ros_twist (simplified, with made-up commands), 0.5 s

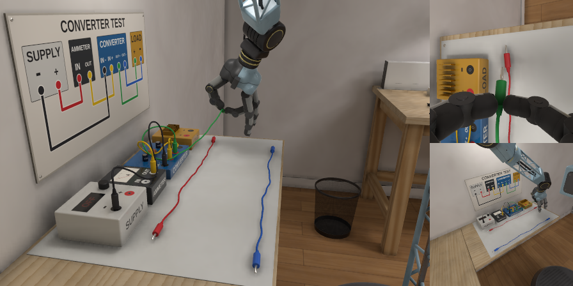R 575 -94 126, 43 -28 -86, -89 -1 -45, 5, tips 0 -16 159, 30 95 176, 0 12 161, -30 96 176. Camera 333 932 408, 24 -91 -35, -97 -26 0

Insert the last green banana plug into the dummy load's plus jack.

twist: {linear: {x: 0.058, y: 0.011, z: 0.085}, angular: {x: 0.87, y: -0.41, z: -0.01}}
gripper: {position: 0.000}
thumb: {thumb_x: 0.000, thumb_y: 0.000, thumb_z: 0.000}
index: {index_x: 0.000, index_y: 0.000, index_z: 0.000}
middle: {middle_x: 0.000, middle_y: 0.000, middle_z: 0.000}
ring: {ring_x: 0.000, ring_y: 0.000, ring_z: 0.000}
